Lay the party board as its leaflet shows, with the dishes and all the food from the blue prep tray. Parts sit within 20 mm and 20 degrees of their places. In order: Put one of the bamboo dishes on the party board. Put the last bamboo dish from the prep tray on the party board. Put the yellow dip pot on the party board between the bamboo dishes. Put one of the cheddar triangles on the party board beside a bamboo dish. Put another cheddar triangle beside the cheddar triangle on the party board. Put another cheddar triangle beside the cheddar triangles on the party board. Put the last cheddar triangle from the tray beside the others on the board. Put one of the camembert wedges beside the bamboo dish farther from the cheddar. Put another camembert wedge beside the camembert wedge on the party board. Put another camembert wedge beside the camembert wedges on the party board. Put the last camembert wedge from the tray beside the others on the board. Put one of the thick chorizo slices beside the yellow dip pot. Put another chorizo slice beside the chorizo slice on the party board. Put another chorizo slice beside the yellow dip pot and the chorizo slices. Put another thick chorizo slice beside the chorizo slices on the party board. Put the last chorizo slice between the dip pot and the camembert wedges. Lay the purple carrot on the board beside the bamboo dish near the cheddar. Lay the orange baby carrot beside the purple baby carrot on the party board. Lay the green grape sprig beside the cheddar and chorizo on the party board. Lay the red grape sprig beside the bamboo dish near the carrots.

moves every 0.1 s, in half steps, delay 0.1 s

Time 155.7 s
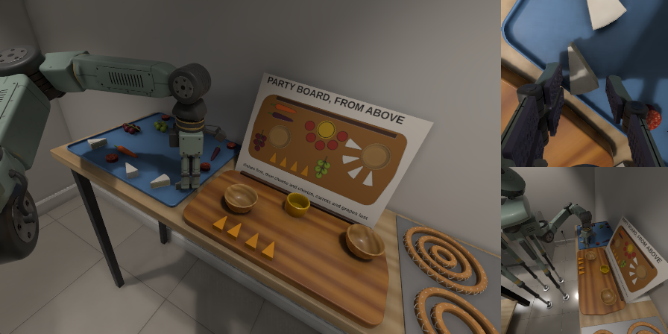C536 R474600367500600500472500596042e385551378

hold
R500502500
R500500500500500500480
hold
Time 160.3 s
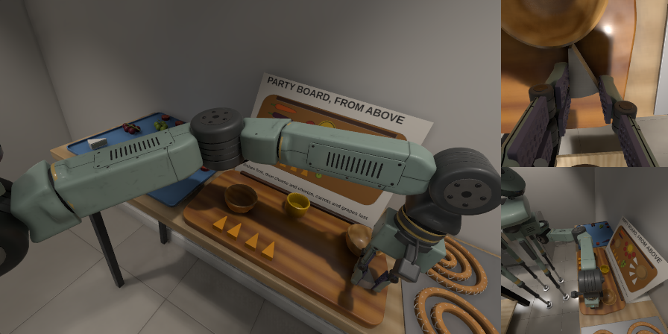C536 R573596305500600500584500446027e493553342

R499502502500500500500
hold
R500502500500500500515
R500502500500500500506
hold
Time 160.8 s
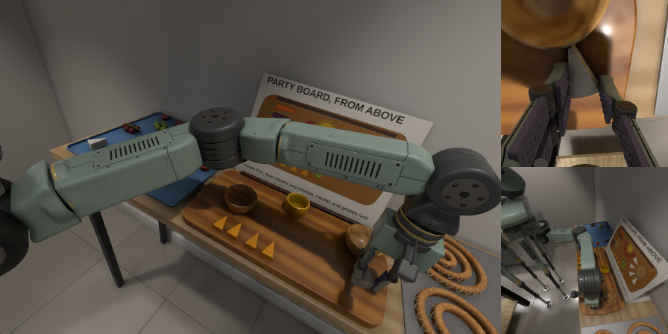C536 R573596306500600500584500445031e493553343

hold
R500498500
R500492500
R500484500
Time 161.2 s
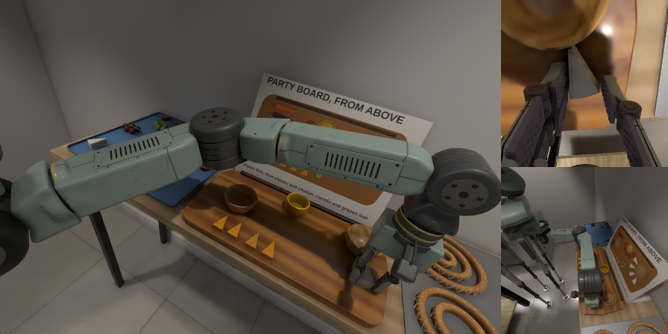C536 R573596306500600500584500445033e493553343

R497468501
R491456505500498500500
R469456514500492500500
R446468526500488500500
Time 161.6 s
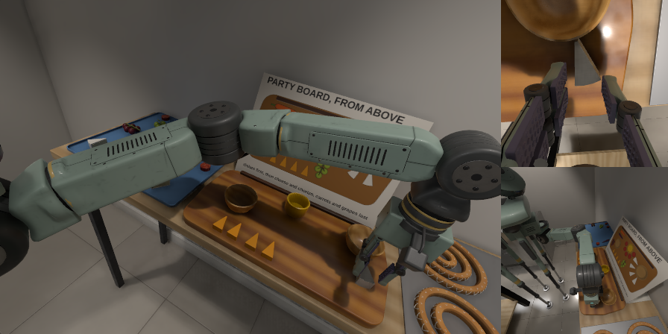C536 R571588306500600500585500447033e492550342

R426484536500484500500
R412494543499482502508
R403500547499480502500
R401500547499480502500
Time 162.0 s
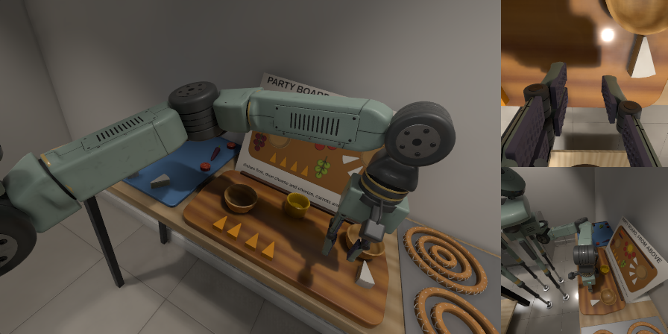C536 R554585314501600500591499458035e481547356

R404500546499480502500
R404500546499480502500
R401500547498478504500
R404500546498478504500e401480542
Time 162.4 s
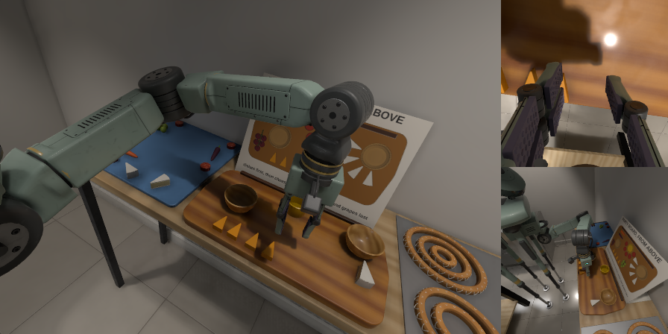C536 R533585324501600500596499472041e462546371

R404502546499480502500e394474534
R401502547501480503500
R401500547499480502500
R401500547499478502500
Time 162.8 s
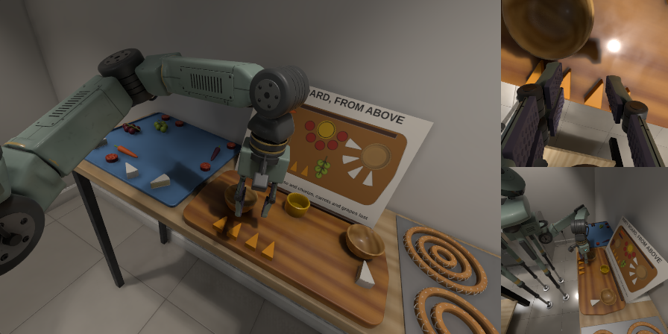C536 R509585336501600500599499489041e433544381

R401500547499478502500
R404500546499480502500
R403500547499480502500e382500493
R401500547499480502500e373486478
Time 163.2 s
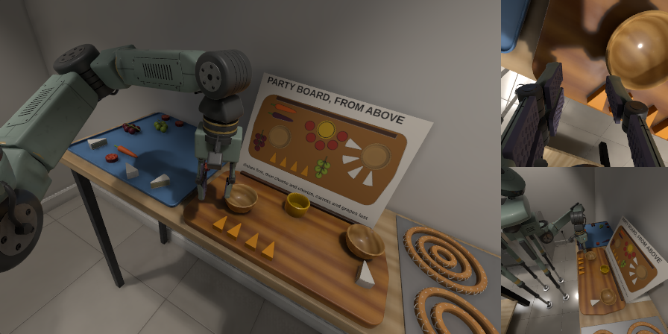C536 R491585344501600500600499503041e414546383

R402500545501480503500e378498474
R401500547501478503500e385510468
R403502547499478502500e380496451
R403500547499480502500e383498443
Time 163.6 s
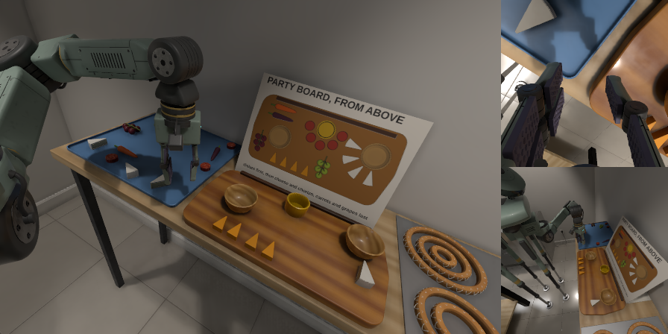C536 R467585356501600500598499521041e380545374

R402500545499480502500e392500434
R404500546499480502500e398498426
R406502545499480502500e410490418
R414506542501482503500e424488421
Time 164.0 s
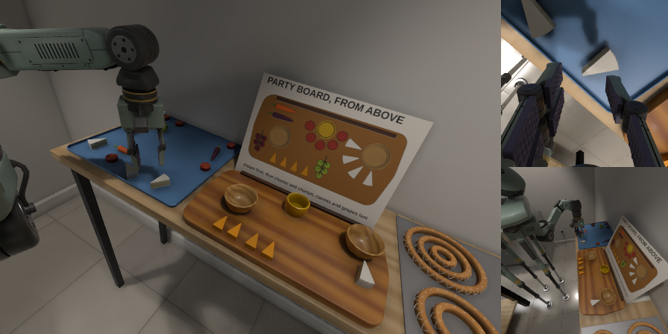C536 R448585364501600500594499534041e362546362

R434520533502486501500e447508444
R454536523502490501500e464524468
R480538510e484520488
R494532504499498502500
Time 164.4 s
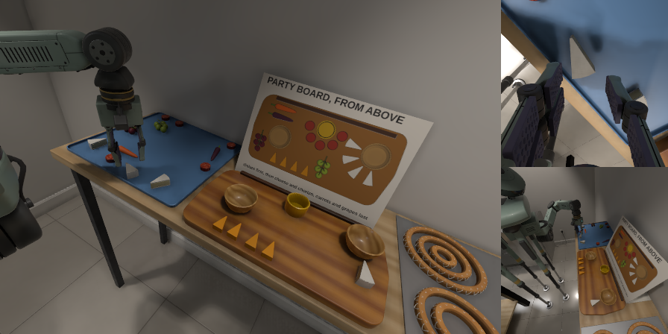C536 R435591371500600500590499543041e349548349

R500516500
hold
R500500500
hold
hold
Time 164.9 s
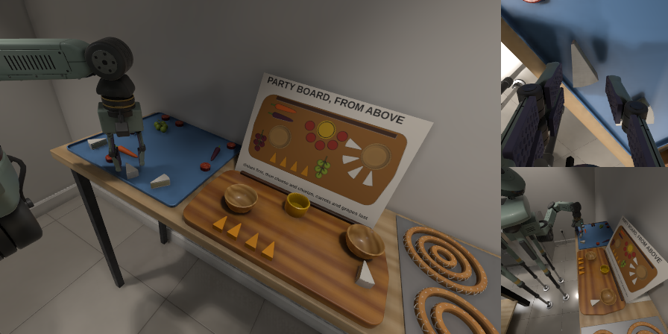C536 R434594371500600500590500543041e348549349

hold
R501500498500498500500
R503506499500496500500
R503514499
R503524499
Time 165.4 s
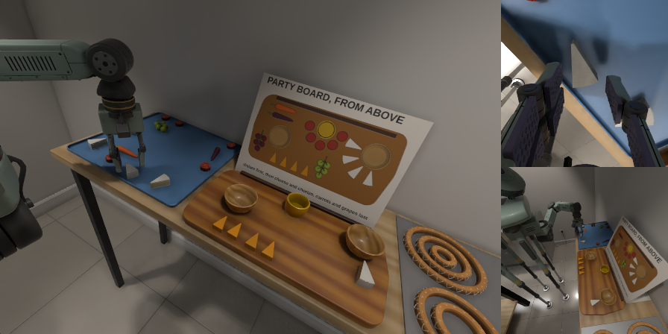C536 R435595370500600500590500544041e348550349

R500528500
R500522500
R500514500
hold
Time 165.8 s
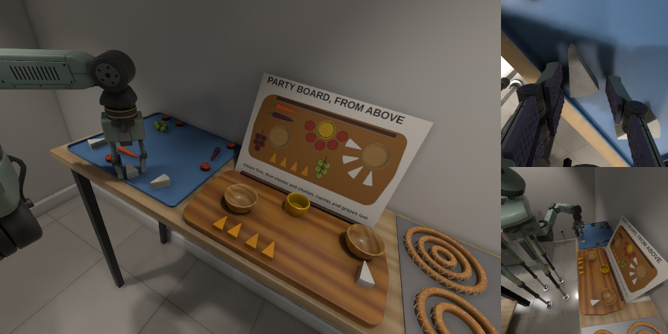C536 R435600370500600500590500544041e348552350

hold
R500500500500498500480
hold
hold
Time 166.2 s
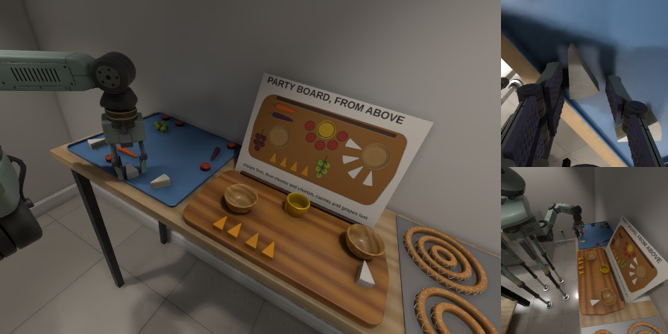C536 R435600370500600500589500545037e348552350

hold
hold
hold
hold
R500500500500500500493
R500500500500500500504
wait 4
R500486500
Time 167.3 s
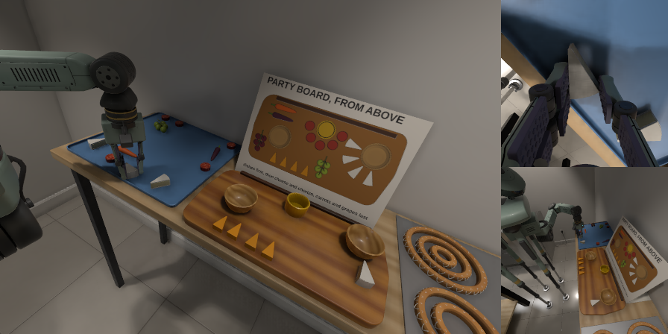C536 R435600370500600500589500545027e348552350

R501470498
R506454496500504500500
R517444492500508500500
R542442482500516500500
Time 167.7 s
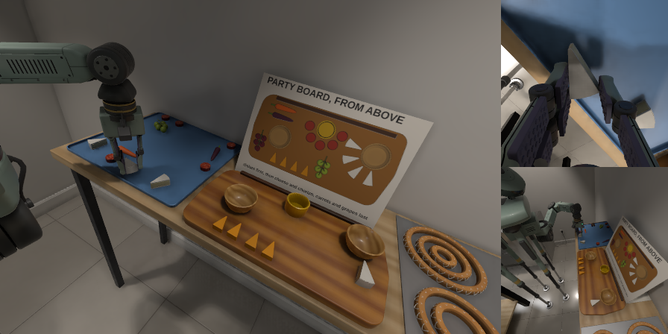C536 R435594370500600500590500544027e349549350

R566448471500524500500
R587462461500532500500
R595480456500536500500
R595494456500536500500e592466554
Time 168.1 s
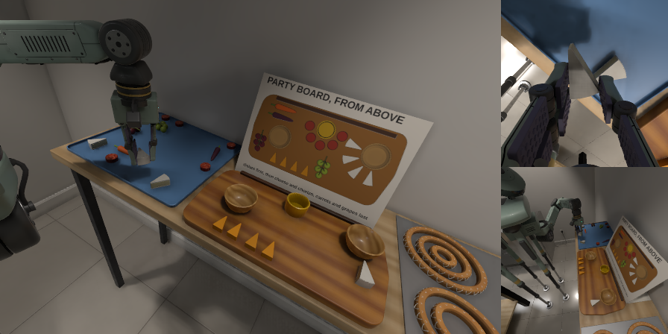C536 R449583364500600500596500528027e361541359

R595500458498536499500e594472548
R598500455499536497500
R598500455499536497500e611502552
R597502457499538497500e621520552
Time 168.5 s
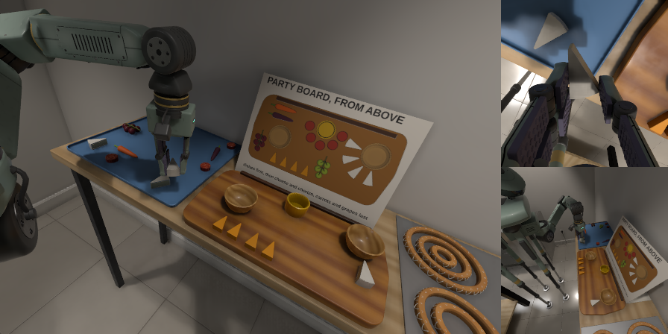C536 R470582355499600500600501501027e383534370

R595502458499536497500e617514537
R595502456501536498500
R595500456501536498500
R598500455500536500500
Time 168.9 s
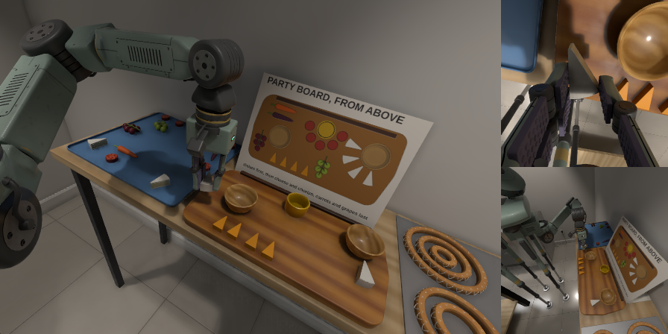C536 R491582345500600500596500473027e409536378

R597502457500536500500
R597502457501536498500
R597502457499538497500
R599500458499538497500
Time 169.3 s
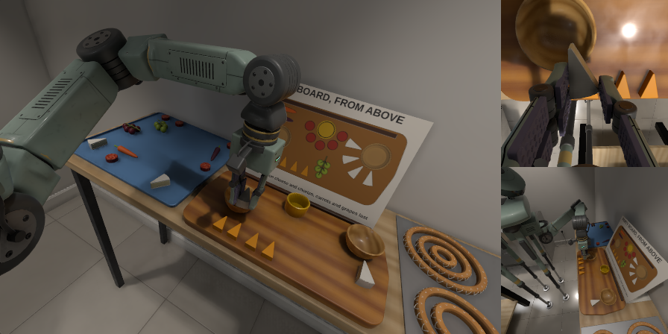C536 R513582335499600500585501448027e435535377

R597500457499536497500
R597502457501536498500
R596504459501536498500
R596508459499536497500
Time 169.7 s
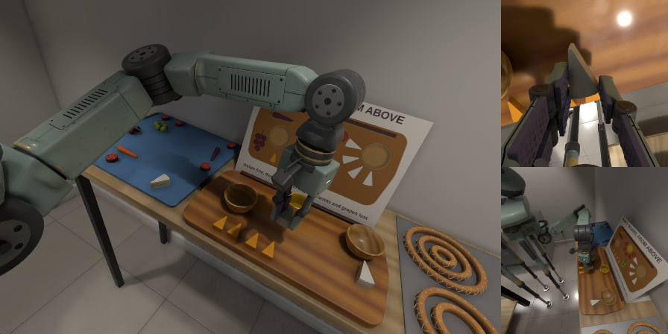C536 R537582324499600500564501424027e463538367

R597518457500536496500
R588534462502534496500
R577546467501530498500
R551550480501518498500
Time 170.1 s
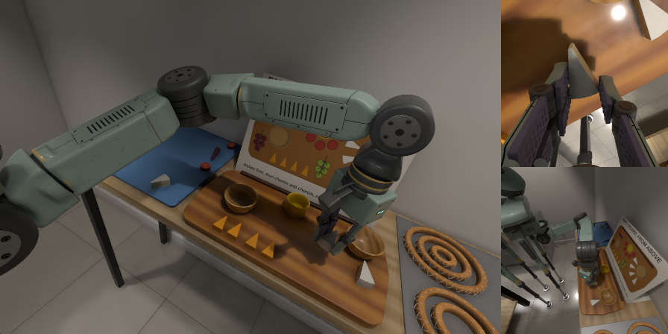C536 R555586316499600500544500410027e477542358

R528546491501510498500
R511532501
R502520501
hold
